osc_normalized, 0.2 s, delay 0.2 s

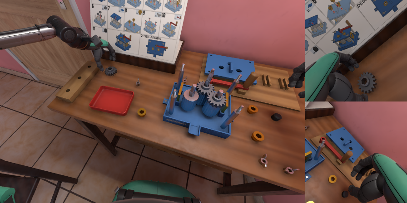R 416 -345 993, 0 0 -100, 100 4 0, 18, tips 15 30 124, 24 64 125, 6 63 125, -10 40 66, -21 39 60. L 609 272 878, 1 -1 -100, -95 30 -1, 64, tips 15 -7 125, 24 -86 126, 7 -86 126, -10 -40 66, -21 -39 59. Base. Head 6 46. Camera 141 9 1266, 58 8 -81, 11 -99 -2

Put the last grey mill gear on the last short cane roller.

[0.000, 0.000, 0.000, 0.000, 0.000, 0.000, 0.62, 0.000, 0.000, 0.000, 0.000, 0.000, 0.000, 0.000, 0.000, 0.000, 0.000, 0.000, 0.000, 0.000, 0.000, 0.000, 0.000, 0.005, 0.004, -0.002, 0.007, 0.003, -0.33, 0.000, 0.000, 0.000, 0.000, 0.000, 0.000, 0.000, 0.000, 0.000, 0.000, 0.000, 0.000, 0.000, 0.000, 0.000, 0.000, 0.000, 0.000, 0.000, 0.000]
